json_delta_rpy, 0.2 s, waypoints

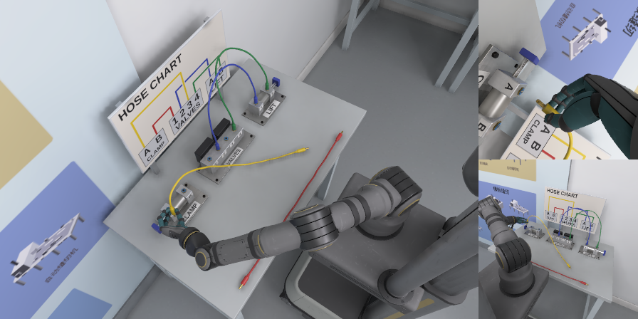R 573 316 129, 66 -69 -30, 72 69 -1, 8, tips 13 27 105, 20 48 106, 5 49 105. Base. Camera 110 510 1152, 33 -38 -86, -82 -56 -7

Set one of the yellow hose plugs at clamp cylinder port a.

{"arm": {"position": {"x": 31.2, "y": -7.0, "z": -5.4}, "rotation": {"roll": -4.7, "pitch": -2.0, "yaw": 8.6}, "grip": 0.00, "thumb": {"thumb_x": 3.3, "thumb_y": 22.9, "thumb_z": -9.0}, "index": {"index_x": -2.8, "index_y": -13.7, "index_z": -5.4}, "middle": {"middle_x": -0.5, "middle_y": -9.5, "middle_z": -4.8}}, "base": {"forward": 0.1, "left": 0.0, "turn_left": 0.0}}
